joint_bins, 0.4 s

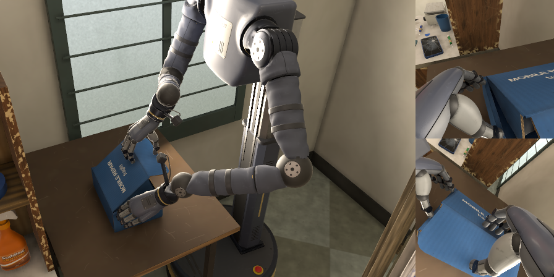R joints 21 2 -62 106 -10 -97 57, 399 72 189, -7 -1 -100, 100 5 -7, 65, tips 15 8 124, 21 87 125, 4 89 125, -13 87 121, -27 89 109. L joints 8 49 -43 98 35 -25 59, 470 198 95, 3 -56 -83, -99 -11 4, 86, tips 15 3 125, 21 -97 126, 4 -98 125, -12 -98 121, -28 -99 105. Torso joints 889. Base. Camera 711 1093 1086, -37 -70 -61, -90 42 7

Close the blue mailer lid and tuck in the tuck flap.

121 143 101 124 76 163 158 172 128 124 128 128 128 128 127 125 128 128 128 129 128 127 128 128 128 128 128 128 128 128 230 129 129 128 128 128 128 128 128 128 128 128 128 128 128 128 128 128 128 128
